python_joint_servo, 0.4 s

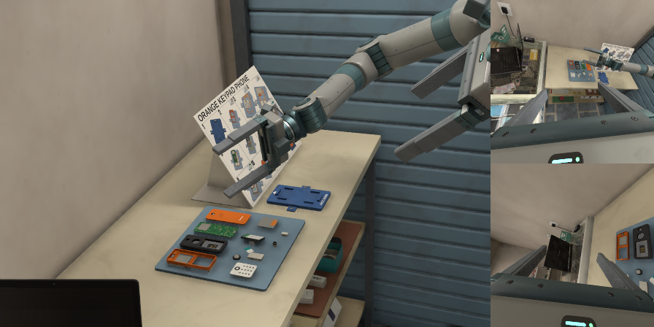R joints 25 62 -44 111 -6 -22 -30, 708 -349 1096, 93 29 -23, -16 -24 -96, 128. L joints 69 43 -32 133 -91 88 50, 515 110 1360, 38 -64 -66, -61 -71 34, 128. Torso joints 876. Base. Camera 996 878 1757, -24 -86 -46, -95 30 -8
right.servo_j([0.433, 1.085, -0.764, 1.932, -0.111, -0.382, -0.528])
right.gripper.move(0.128)
left.servo_j([1.205, 0.758, -0.552, 2.327, -1.595, 1.527, 0.866])
left.gripper.move(0.128)
torso.move(0.876)
base.move(0.000, 0.000, 0.000)

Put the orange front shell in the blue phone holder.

right.servo_j([0.725, 0.956, -1.066, 1.880, 0.202, -0.789, -0.809])
left.servo_j([1.204, 0.758, -0.551, 2.328, -1.594, 1.526, 0.865])
